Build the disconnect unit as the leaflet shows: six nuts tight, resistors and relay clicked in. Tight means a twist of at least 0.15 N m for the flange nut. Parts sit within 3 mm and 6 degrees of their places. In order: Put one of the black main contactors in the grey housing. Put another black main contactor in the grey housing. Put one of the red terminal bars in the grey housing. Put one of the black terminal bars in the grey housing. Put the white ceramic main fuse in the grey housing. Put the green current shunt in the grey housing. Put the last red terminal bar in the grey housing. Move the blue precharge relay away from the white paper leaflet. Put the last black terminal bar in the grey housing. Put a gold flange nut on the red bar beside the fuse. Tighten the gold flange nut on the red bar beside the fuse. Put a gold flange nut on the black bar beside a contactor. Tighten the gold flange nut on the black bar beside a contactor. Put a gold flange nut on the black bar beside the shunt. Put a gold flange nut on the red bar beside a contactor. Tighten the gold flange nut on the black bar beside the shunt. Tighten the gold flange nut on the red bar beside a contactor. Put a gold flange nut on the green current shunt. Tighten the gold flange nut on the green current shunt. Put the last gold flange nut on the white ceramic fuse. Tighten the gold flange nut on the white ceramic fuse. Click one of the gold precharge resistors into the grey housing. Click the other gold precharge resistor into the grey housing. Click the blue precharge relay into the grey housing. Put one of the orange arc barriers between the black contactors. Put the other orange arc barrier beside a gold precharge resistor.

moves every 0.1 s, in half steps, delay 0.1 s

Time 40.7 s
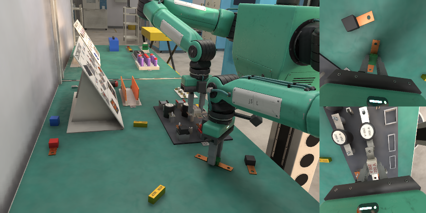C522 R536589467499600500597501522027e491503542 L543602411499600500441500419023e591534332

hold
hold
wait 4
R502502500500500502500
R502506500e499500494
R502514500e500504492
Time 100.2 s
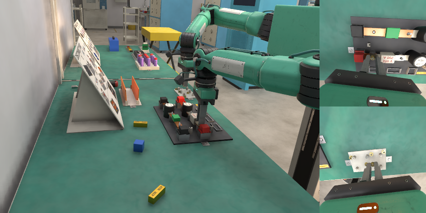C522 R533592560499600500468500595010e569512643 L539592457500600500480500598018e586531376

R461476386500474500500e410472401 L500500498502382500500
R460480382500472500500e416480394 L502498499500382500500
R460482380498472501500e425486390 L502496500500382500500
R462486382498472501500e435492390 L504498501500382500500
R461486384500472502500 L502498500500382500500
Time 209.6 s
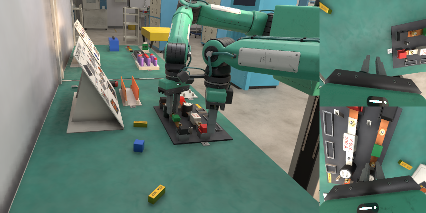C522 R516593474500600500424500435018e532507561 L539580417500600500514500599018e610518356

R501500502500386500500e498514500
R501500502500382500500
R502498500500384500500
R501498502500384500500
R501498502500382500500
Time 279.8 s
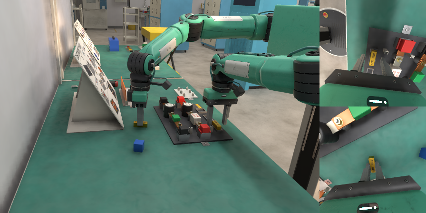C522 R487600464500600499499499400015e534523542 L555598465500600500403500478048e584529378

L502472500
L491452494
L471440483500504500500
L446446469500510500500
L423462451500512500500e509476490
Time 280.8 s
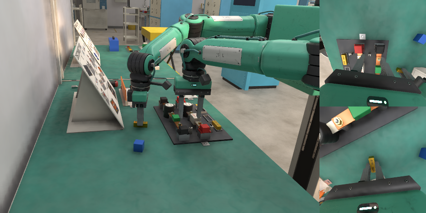C522 R487600463500600499499499400015e534523542 L525584446501600500400501494048e586521375

L399500439500518502500
L401502440500516502500e474504531
L405504443500514502500
R503486503 L414510447498514501500
R503466503500498502500 L427524454498512501500
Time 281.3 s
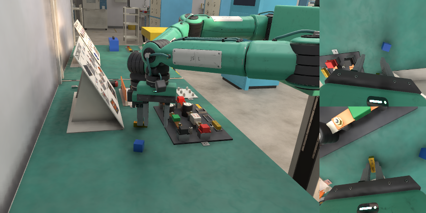C522 R487600464500600499499499400015e534523542 L498585430501600501400500509048e580522382

R519448507500486502500 L446530469498510501500
R546438513500464500500 L473530485
R569446520500446498500 L492522498
R580464525500438498500e495466546
R586478526500432498500 L501502502
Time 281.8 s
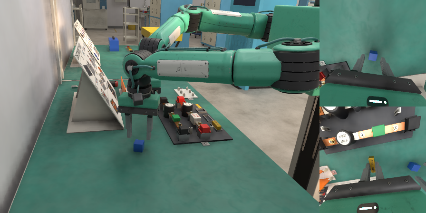C522 R498588466499600499528500404015e533514550 L488591424500600500401500514048e575526389

R584486526500432498500
R585488524500432498500
R587488524500432498500
R587488524500432498500
R589488525500432498500 L504498501
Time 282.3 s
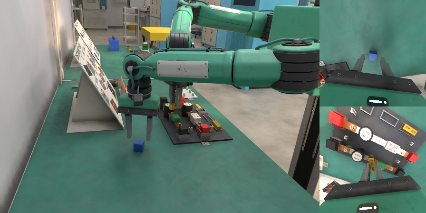C522 R520584473500600500579500439015e532508562 L488592424500600500401500514048e575527390

R585488524500432498500
R585488524500432498500
R586496526500432500500
R582508525500434500500e500502508
R569528520500444498500e498512500
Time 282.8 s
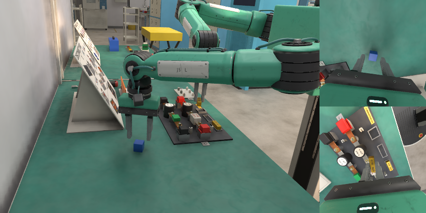C522 R542583480499600500600501498015e533506569 L489592424500600500401500514048e575527389

R550548514500462498500e497524497
R529556509500480498500
R513546505500492500500
R504526501
R502512500
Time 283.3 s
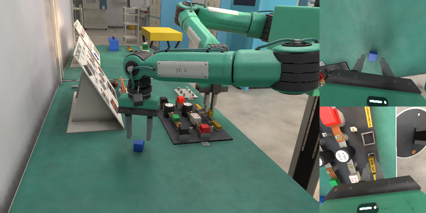C522 R551594482500600500597500523015e532511569 L488592424500600500401500514048e575527389

hold
hold
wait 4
R502502500 L501508506500498500500
R504508501500500502500 L499520512500496502500e493508513
R504516501 L500530510e495516513
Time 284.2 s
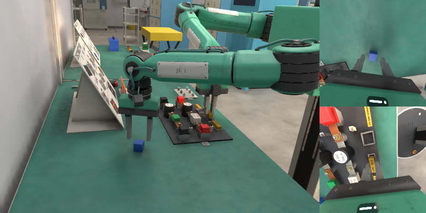C522 R551596482500600500597500523015e532512568 L488593424500600500401500513048e575527390

R501520502 L501532504e495518511
R501524502 L504522501
R503526503 L504508501
R502522500
L500500500
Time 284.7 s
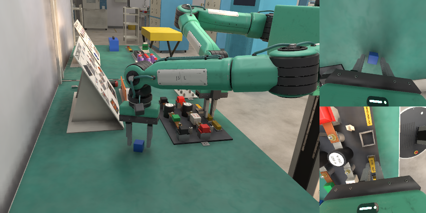C522 R551599482499600500597501523015e532514568 L489599425499600499401499512048e575530391

hold
hold
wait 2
L500498498
L501498496
hold
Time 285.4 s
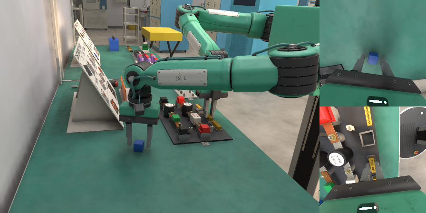C522 R551599482499600500597501523015e532514567 L488599425499600499401499513048e575530391

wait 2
R502508500
R502496500
R502494500
R502492500
hold
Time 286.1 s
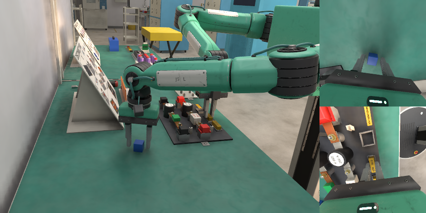C522 R551599482499600500597501523015e532514568 L488599425499600499401500512048e575530391

hold
hold
L501498502500500500460
L501498502500500500460
L502498500500500500463
hold
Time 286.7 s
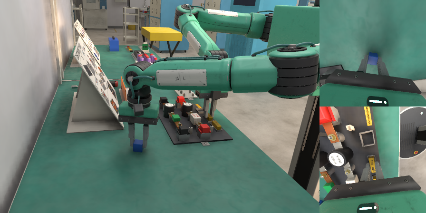C522 R551599482499600500597501523015e532514568 L488599425500600500401500512027e575530391

hold
hold
hold
L503498503
L505498503
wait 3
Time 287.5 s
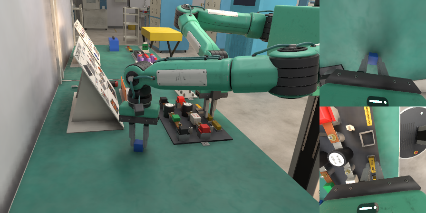C522 R551599482499600500597501523015e532514568 L488599425500600499401500512027e575530390

R502492500500500500513
hold
hold
R503502503
R501492502
R501472502
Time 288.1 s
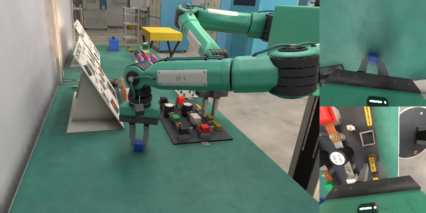C522 R552598482499600500597501523028e532514568 L488599425500600499401500512027e575530391

R487454511 L503488503
R461446528 L503466505
R436448545 L516448520500498500500
R421458555 L538440548500494500500
R414468562e513486569 L557450573500490500500e507472487
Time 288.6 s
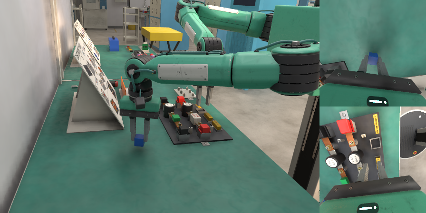C522 R543587487499600500597501523028e533508577 L490593427499600500401499512027e575527389

R404472566e514490565 L571464591500486500500e502478490
R402474567e515496559 L579478601500486498500e500488502
R402476565e514500553 L581484603502486499500e494494509
R402476565500500500500e513500542 L580486605502486499500e490494516
R402474565 L582488606500486498500e482498525
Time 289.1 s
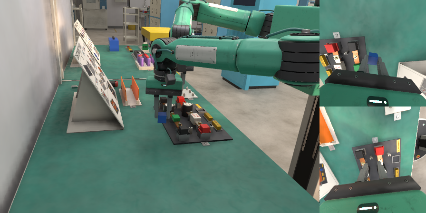C522 R518580504499600500597501523028e537506594 L508585450499600499400499501027e577521387

R404474566 L584490606500486498500e478498532
R404474566e504500511 L582488606500486500500e476496540
R405478562e504506511 L584488606500486500500e474494547
R410486561e500510502 L582490606500486498500e473498553
R424502554 L578496598502486499500e472502557
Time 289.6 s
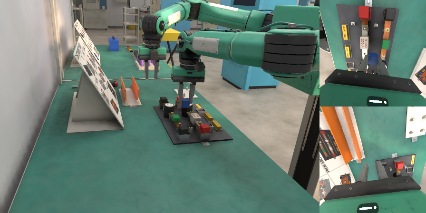C522 R491574522500600500597500523028e539505601 L529582478499600499401499488027e572519396

R441524540 L572508589502488500500
R462536524 L561526574500492500500
R483536510 L543546551500494500500
R498524501 L526554529
L512544511502498500500
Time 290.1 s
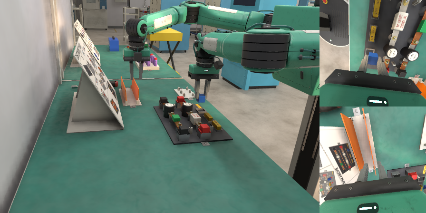C522 R477580532500600500597500523028e539510601 L546587500499600499402499478027e565523410

L506528501
L502512499
R502498499
hold
hold
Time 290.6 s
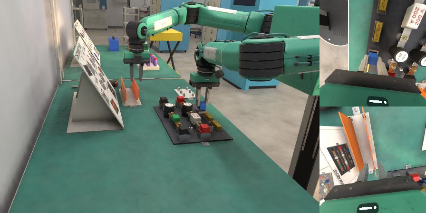C522 R477581532499600500597501523028e539510601 L547594501499600499403499477027e565527411

hold
hold
R505496497 L501498496
hold
hold
R502498499
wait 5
R504506499 L502502499
R504518501 L504506501502500499500
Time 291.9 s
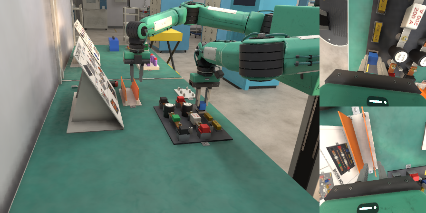C522 R477581531499600500597501523028e539510601 L547594501499600499403499477027e565527411

R504532501 L504512501
R502540500 L502518499
R502526499 L502524499e499506504
R502508499 L502530499e499510504
L502526499e501518504
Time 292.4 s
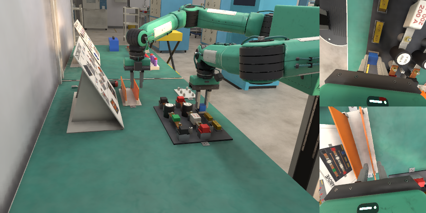C522 R478589531499600500597501523028e538514600 L547597501500600500403500477027e565528411

L502522499500500500500e502520500
Le502516500
hold
L502520499
L502508499
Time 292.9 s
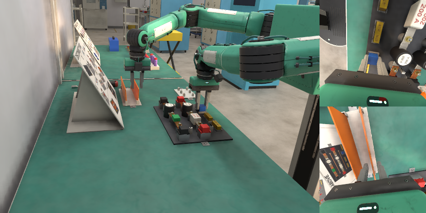C522 R478589531499600500597501523028e538514600 L547598501500600500403500477027e565529411

L502496499
L502492499
hold
R504494499
hold
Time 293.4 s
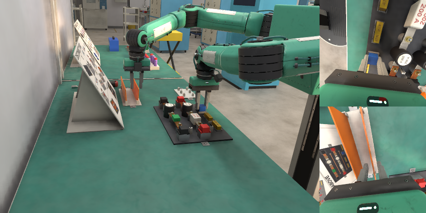C522 R477589531499600500597501523028e538514600 L547598501500600500403500477027e565529411

hold
hold
R502498499500500500472
hold
hold
hold
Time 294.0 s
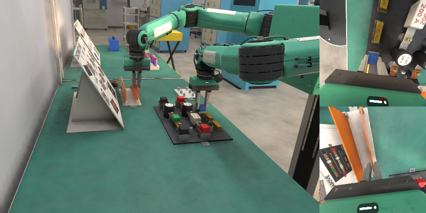C522 R477589531499600500597501523003e538514600 L547598501500600500403500477027e565529411

hold
hold
L502492499500500500513
hold
hold
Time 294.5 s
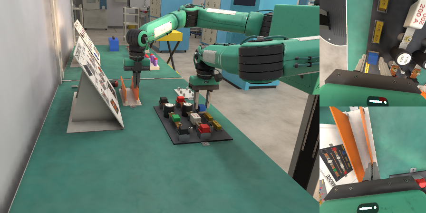C522 R477589531498600500597502523002e538514601 L547597501500600500403500477040e565529411

hold
R506488499 L502488499
R506468499 L502468499
R512444493 L505450481500496502500
R521426480 L508442447500490502500
R532428458 L510450412500484500500e531468419
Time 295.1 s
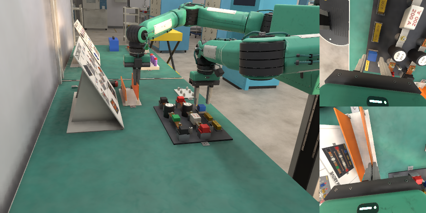C522 R478583531499600500597501523002e539511601 L547591500500600500403500476040e566525409

R551446432 L512468388500480498500e546478400
R566464413 L511482373500478498500e562488393
R572476404 L514486372500478500500e570494393
R576486403 L514488370500478500500
R576486403 L514490370500478500500
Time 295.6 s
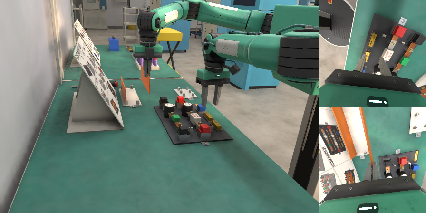C522 R492571513499600500597501523002e537504594 L550583471500600500409500459040e580520383

R577488401 L515492368498476500500
R577486401e489486424 L515488368498476500500e597490418
R576488403e492484420 L513488374499478498500e596488430
R574490404 L513488384500480498500e592496441
R569498409 L508490405498482500500e571500459
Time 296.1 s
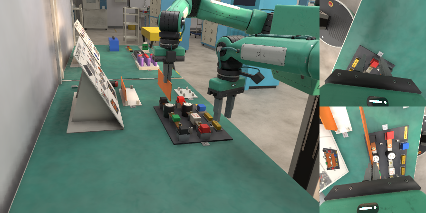C522 R512568486499600500597501523002e534500576 L553580436500600501420500441040e606518359

R564512420 L507494436498488500500e544500478
R551530438 L503496468498494500500
R536548459 L502498490
R520552478
R508542494
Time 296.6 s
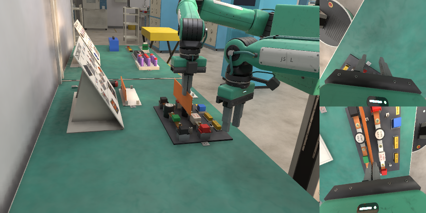C522 R527574467500600500597500523002e533502558 L554579420500600500426501433040e618518352

R504526501
R501510502
hold
hold
hold
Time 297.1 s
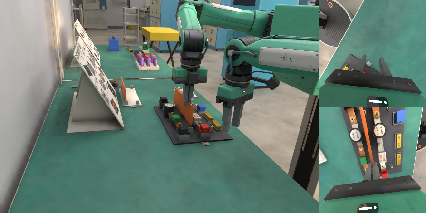C522 R528581465500600500597500523002e533506557 L554579420500600500426500433040e618518352

hold
hold
R501498506 L501498504
L501498506
R501498506
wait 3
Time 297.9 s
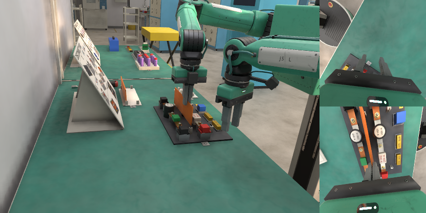C522 R527581466500600500597500523002e533506557 L554579420500600500426500433040e617518352

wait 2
R503502503500500502500
R504506501
R502514500
R501520502
R501524502
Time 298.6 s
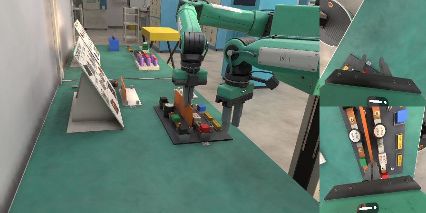C522 R528583466499600500597501523002e533506557 L554579420500600500426500433040e617518352

R501522502
R501518502
R501516502
hold
hold
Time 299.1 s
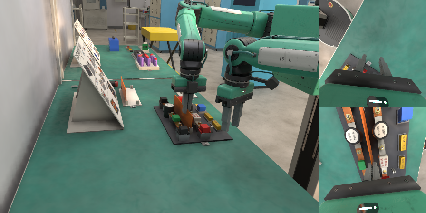C522 R528589466499600500597501523002e532510556 L554579420500600500426500433040e617518352

hold
R501502502500500500521
hold
hold
hold
R501486502
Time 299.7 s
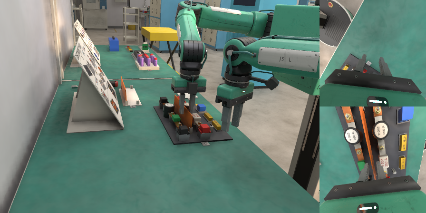C522 R527589466499600500597501523023e532510556 L554579420500600500426500433040e617518352

R501464502
R488450516
R464446539
R440454564
R424472581
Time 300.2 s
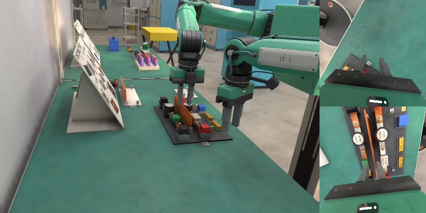C522 R524580469499600500597501523023e533506561 L554579420500600500426500433040e617518352

R413484589
R411490590e506500563
R408492594
R411492592
R410494594
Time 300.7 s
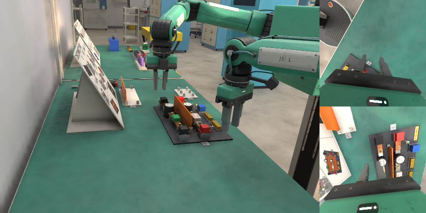C522 R501576492499600500597501523023e534505579 L554579420500600500426500433040e617518352

R409494592
R409494592
R413496589
R421504584
R429516576
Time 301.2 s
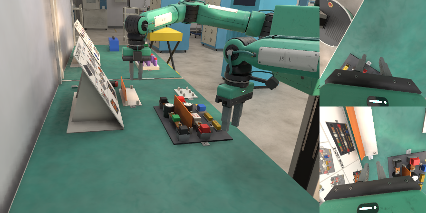C522 R476574516499600500597501523023e535508589 L554579421500600500426500433040e617518352

R448524554
R473530527e496516489
R492524508
R500510502
hold
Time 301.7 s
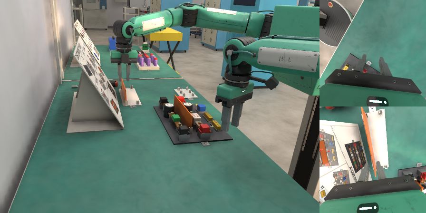C522 R464581528499600500597501523023e535513589 L554579421500600500426500433040e617518352

hold
hold
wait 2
R504498499
hold
hold
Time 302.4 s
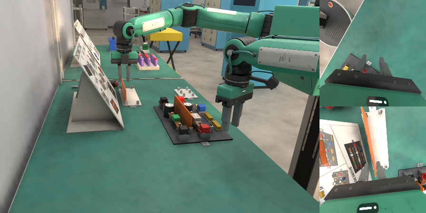C522 R464581528499600500597501523023e535513589 L554579421500600500426500433040e617518352

hold
hold
R502498500
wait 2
R501508502
R501520502
R500532502
R500538502
R502528500
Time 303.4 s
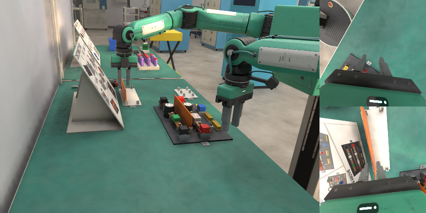C522 R464586528499600500597501523023e535515589 L554579421500600500426500433040e617518352

hold
R504498501
hold
hold
hold
R502498500500500500477
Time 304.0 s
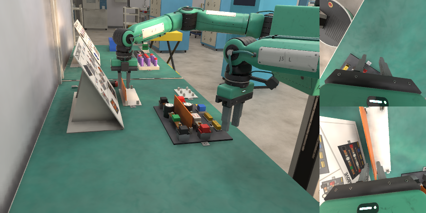C522 R464589528499600500597501523023e534517589 L554579421500600500426500433040e617518352

hold
hold
hold
hold
hold
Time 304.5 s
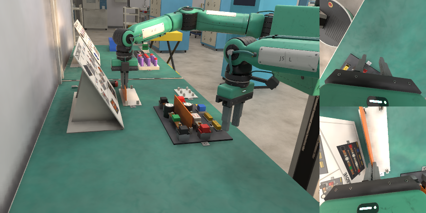C522 R464589528500600500597500523002e534517589 L554579421500600500426500433040e617518352

R498478501
R500454500
R513432489
R532424477
R561436459
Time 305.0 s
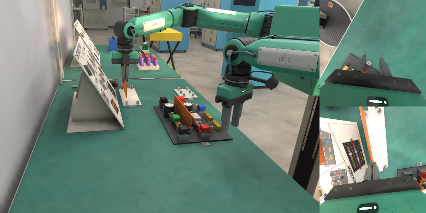C522 R466579527499600500597501523002e535513590 L554579421500600500426500433040e617518352

R584456442
R598476433e503474497
R603484430e501474488
R606488426
R608490425
